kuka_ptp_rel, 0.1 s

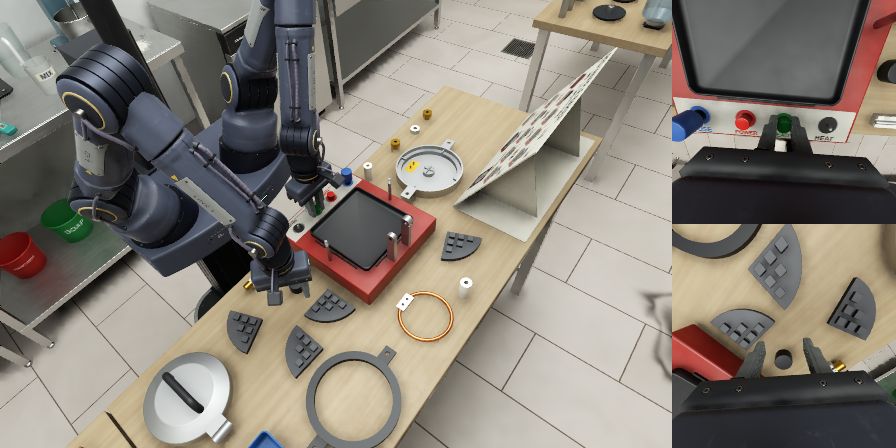R joints -36 47 -24 110 -3 32 60, 418 -87 908, 0 0 -100, -64 -76 0, 54. L joints -17 34 0 135 -49 26 63, 302 124 908, 0 0 -100, -2 -100 0, 18. Torso joints 580. Base. Camera 848 -300 1692, -47 41 -78, 76 64 -12

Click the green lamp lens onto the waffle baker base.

L: GRIP(30.4)
